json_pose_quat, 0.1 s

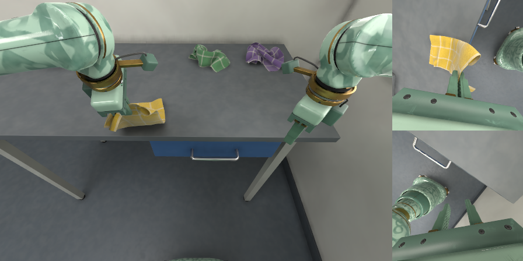R 413 -235 984, 1 1 -100, 70 -71 0, 36. L 470 170 1010, 29 4 -96, -95 -12 -29, 3. Base. Head 0 52. Camera 159 0 1323, 62 0 -79, 0 -100 0
{"right": {"position": [0.413, -0.235, 0.984], "rotation": [0.002, -0.925, -0.380, -0.004], "gripper": 0.036}, "left": {"position": [0.470, 0.170, 1.010], "rotation": [0.110, -0.742, 0.654, -0.097], "gripper": 0.003}, "base": [0.000, 0.000, 0.000], "head": [-0.002, 0.908]}

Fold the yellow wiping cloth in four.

{"right": {"position": [0.413, -0.236, 0.984]}, "left": {"position": [0.461, 0.169, 1.010], "rotation": [0.116, -0.742, 0.653, -0.103], "gripper": 0.000}, "head": [-0.001, 0.908]}
